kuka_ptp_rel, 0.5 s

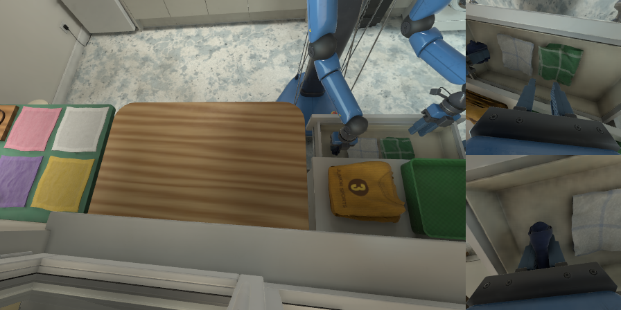R joints -28 19 56 0 -75 28, 485 -4 46, 2 0 -100, -1 100 0, 22. L joints 21 -4 104 20 -89 -22, 449 277 162, 29 -26 -92, 7 97 -25, 33. Torso joints 673. Base. Camera 863 -350 1028, -31 -14 -94, -8 99 -12

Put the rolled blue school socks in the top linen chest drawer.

R: PTP_REL {A1 0.08, A2 3.30, A3 -9.75, A4 0.08, A5 5.55, A6 -0.10}
R: GRIP(19.8)
L: PTP_REL {A1 0.20, A2 -0.49, A3 0.88, A4 -0.69, A5 0.20, A6 -0.43}
L: GRIP(34.3)
